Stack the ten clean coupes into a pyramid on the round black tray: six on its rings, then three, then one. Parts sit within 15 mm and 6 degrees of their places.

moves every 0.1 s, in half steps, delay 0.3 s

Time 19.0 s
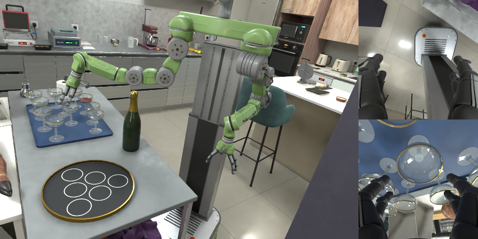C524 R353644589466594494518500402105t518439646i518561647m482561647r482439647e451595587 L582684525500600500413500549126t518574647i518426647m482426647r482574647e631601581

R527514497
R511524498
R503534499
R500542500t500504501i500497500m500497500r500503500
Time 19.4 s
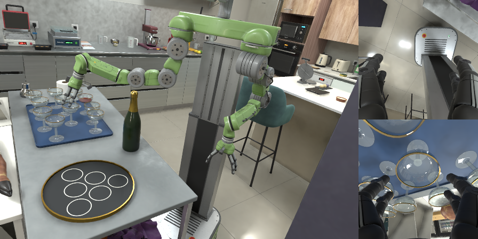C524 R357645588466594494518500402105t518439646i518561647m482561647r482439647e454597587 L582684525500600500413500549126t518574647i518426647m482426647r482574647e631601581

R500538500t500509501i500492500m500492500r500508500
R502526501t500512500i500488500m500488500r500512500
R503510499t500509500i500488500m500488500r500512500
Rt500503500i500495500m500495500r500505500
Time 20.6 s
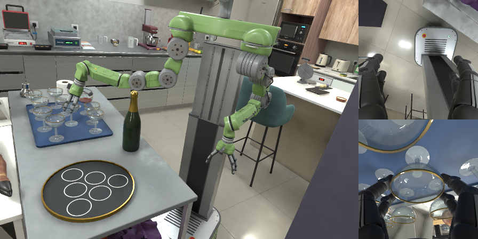C524 R358655588466594494518500402081t519449647i518547647m482546647r482450647e456601587 L582684525500600500413500549126t518574647i518426647m482426647r482574647e631601581

R502398488e489454496 Le501502498
R502388477
R504386461
R504392448
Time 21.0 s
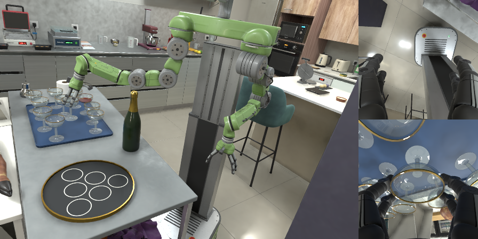C524 R358643588466594494518500402081t519450647i518547647m482546647r482451647e455598587 L582684525500600500413500549126t518574647i518426647m482426647r482574647e631601581

R503400433501502498500
R504410420
R508422409500502500500
R512430400
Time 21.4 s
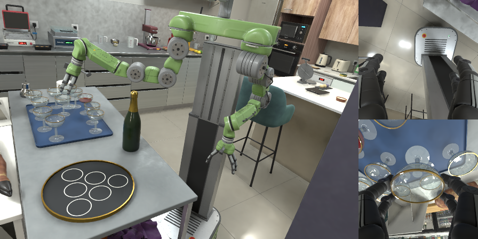C524 R358621579466594494518500402081t519450647i518547647m482546647r482451647e453589584 L582684525500600500413500549126t518574647i518426647m482426647r482574647e631602581

R517440396500502500500
R521450392
R524460389498502499500
R528470389498502499500e506474449 Le500502500
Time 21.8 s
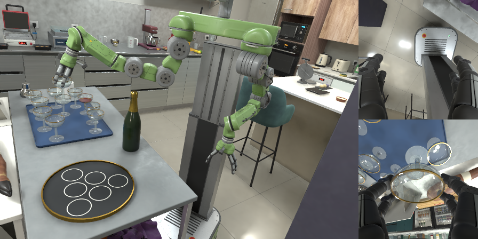C524 R359606561466594495516500401081t519450647i518547647m482546647r482451647e450581576 L582684525500600500413500549126t518574647i518426647m482426647r482574647e631602581

R532476390500502500500
R539480389500502500500
R543486390
R548492392498502499500
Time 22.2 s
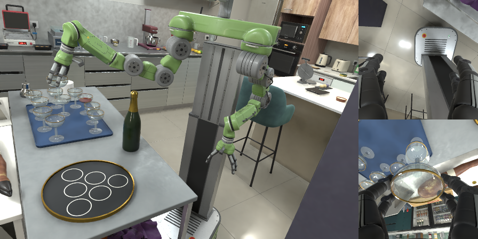C524 R364599538466594495515500401081t519450647i518547647m482546647r482451647e450575565 L582684525500600500413500549126t518574647i518426647m482426647r482574647e631602581

R552494394497502501500
R558494396499502502500
R563496400500502500500
R567496401498504499500
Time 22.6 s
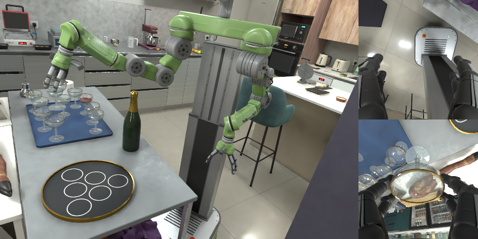C524 R372597515466594496513500401081t519450647i518547647m482546647r482451647e452573554 L582684524500600500413500549126t518574647i518426647m482426647r482574647e631602581

R570498404
R575496408e532488454 Le500502500
R579498412500502500500
R583498415
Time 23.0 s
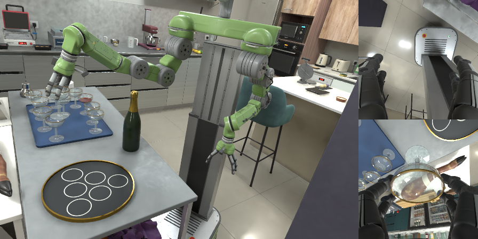C524 R384597494466594496511500401081t519450647i518547647m482546647r482451647e457572544 L582684524500600500413500549126t518574647i518426647m482426647r482574647e631602581

R586502419500502500500
R587504419498502499500
R590508424498502499500
R592512430500502500500
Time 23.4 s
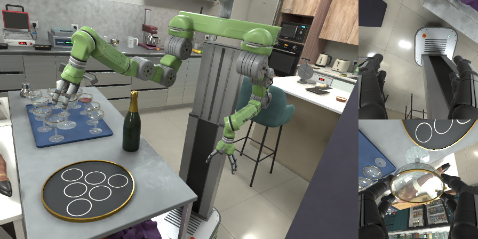C524 R400598476466594497509500400081t519450647i518547647m482546647r482451647e464570534 L582684524500600500413500549126t518574647i518426647m482426647r482574647e631602581

R595518433500502500500
R596524437e545504465
R594536441498502499500e545510470
R587546449e541516477
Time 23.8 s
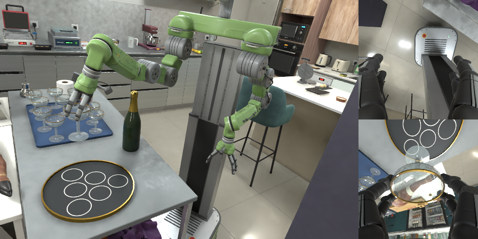C524 R418600460466594498507500400081t519450647i518547647m482546647r482451647e472570526 L582684524500600500413500549126t518574647i518426647m482426647r482574647e631602581

R570558462498502499500 Le500498500
R550560476
R525552490
R509536499
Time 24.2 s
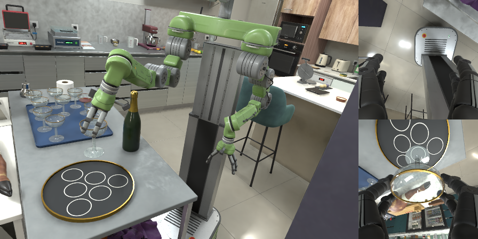C524 R437608448466594498506500400081t519450647i518547647m482546647r482451647e481572519 L582684524500600500413500549126t518574647i518426647m482426647r482574647e631602581

R501514503
hold
hold
hold
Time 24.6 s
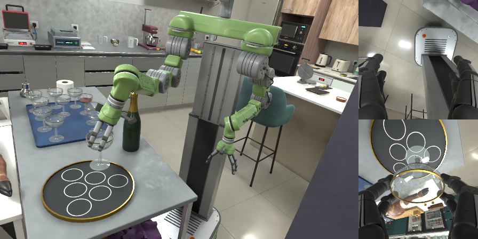C524 R442618446466594498505500400081t519450647i518547647m482546647r482451647e485578518 L582684524500600500413500549126t518574647i518426647m482426647r482574647e631602581

hold
R499498504
hold
R499498504
hold
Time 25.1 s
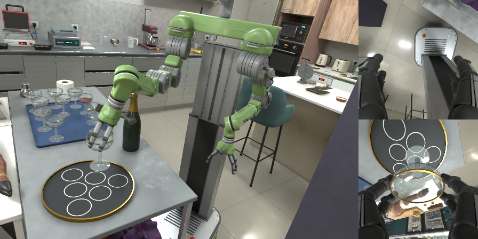C524 R442618446466594498506500400081t519450647i518547647m482546647r482451647e485579519 L582684524500600500413500549126t518574647i518426647m482426647r482574647e631602581

hold
R505520508502500501500
R508546512
R508576512
R502592505
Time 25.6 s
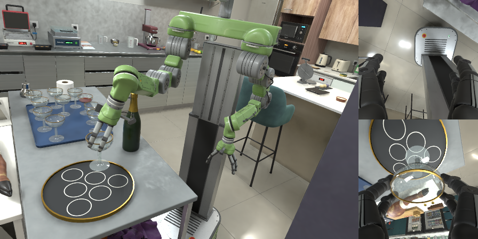C524 R441619446466594498506499400081t519450647i518547647m482546647r482451647e485579519 L582684524500600500413500549126t518574647i518426647m482426647r482574647e631602581

R501606503
R501600503
R501584503
R501566503
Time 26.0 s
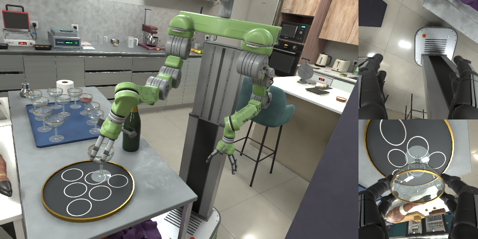C524 R443635447466594499505501400081t519450647i518547647m482546647r482451647e486587521 L582684524500600500413500549126t518574647i518426647m482426647r482574647e631602581

R501540503
R501522503t500507500i500486499m500487499r500516499
R499508502t500502500i500495500m500496500r500506500
R499504502t500499500i500501500m500501500r500499500
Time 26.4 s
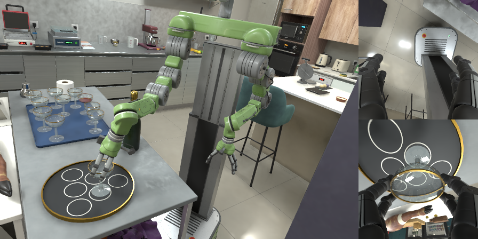C524 R443652447466594499505501400081t519450647i518547647m482546647r482451647e486595522 L582684524500600500413500549126t518574647i518426647m482426647r482574647e631602581

Rt500499500i500501500m500501500r500499500
Rt500498500i500502500m500502500r500499500
Rt500498500i500502500m500502500r500498500
R499498502t500495500i500506500m500508500r500494500
R499486502t500492500i500511500m500512500r500490500
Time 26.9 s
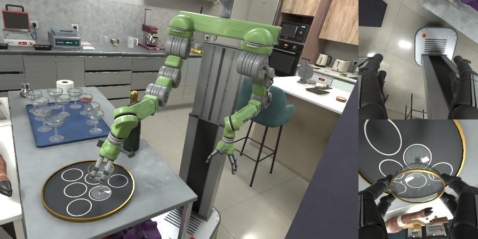C524 R443654447465594498506500400085t519448647i518549647m482547647r482449647e486596522 L582684524500600500413500549126t518574647i518426647m482426647r482574647e631602581

R501472503r500493500
R501446503
R500422504t500499500
R495400507
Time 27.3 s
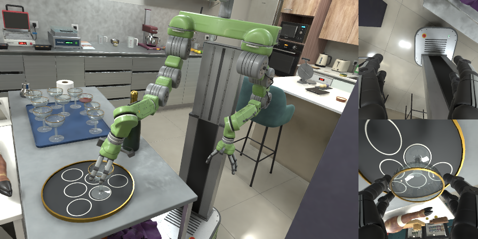C524 R442653447466594498506500400100t519441647i518557647m482557647r482441647e486596522 L582684524500600500413500549126t518574647i518426647m482426647r482574647e631602581

R488390510500502500500
R477384515
R466386522e482438497 Le500502500
R452394531502504501500e475438504 Le500504500
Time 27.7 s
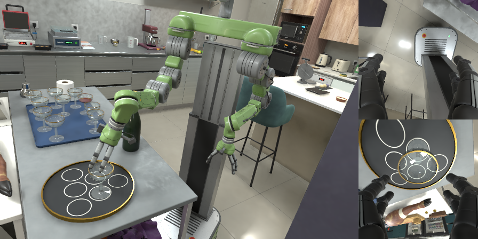C524 R442636448465594498506500400105t519439647i518560647m482560647r482440647e486591522 L582684524500600500413500549126t518574647i518426647m482426647r482574647e631602581

R442402540
R431416549501504503500
R424424555501504503500
R417438563501506503500
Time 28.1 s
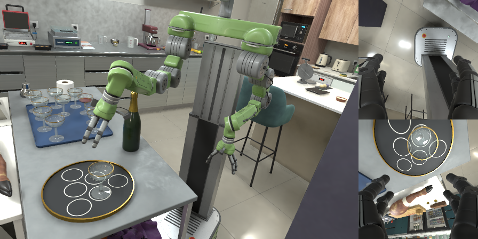C524 R434614452465594499504500400105t519439647i518560647m482560647r482440647e483580522 L582684524500600500413500549126t518574647i518426647m482426647r482574647e631602581

R414450566501506503500
R412464572500506504500e461480530 Le500502500
R413472574500506504500
R415480579500506504500
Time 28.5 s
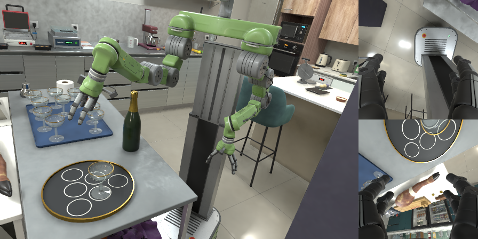C524 R418600464464593500501500400105t519439647i518560647m482560647r482440647e475573525 L582684524500600500413500549126t518574647i518426647m482426647r482574647e631602581

R414486583501506503500
R417494586501506503500
R419498587499506504500
R422504589500506504500
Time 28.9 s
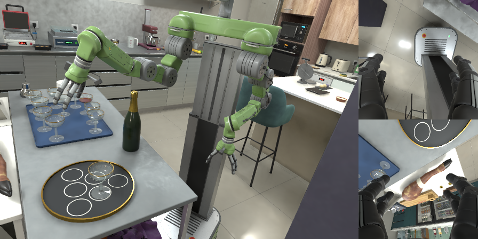C524 R400595479462592501497500400105t519439647i518560647m482560647r482440647e467570532 L582684524500600500413500549126t518574647i518426647m482426647r482574647e631602581

R424506591500506504500
R429508595500508504500e470508542 Le500502500
R430506596500506504500
R433506599501506503500
